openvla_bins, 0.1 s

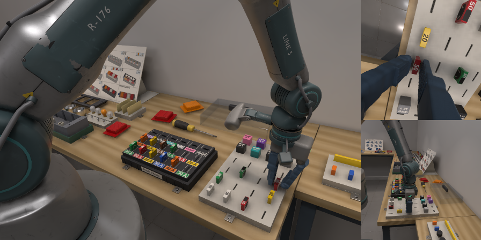R 250 158 650, 3 85 53, -82 -28 50, 18. Base. Camera 504, -9 -87 -49

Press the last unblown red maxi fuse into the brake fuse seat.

129 131 129 128 128 128 52 128 128 128
